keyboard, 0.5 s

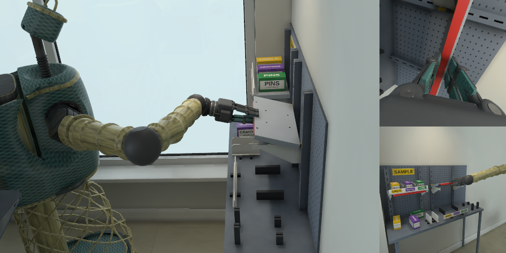R 178 799 1508, 96 24 -10, 24 -97 -3, 19. Base. Camera 1898, -4 48 88, 100 9 0

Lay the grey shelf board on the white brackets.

> a3 f29 k1 l10 x19
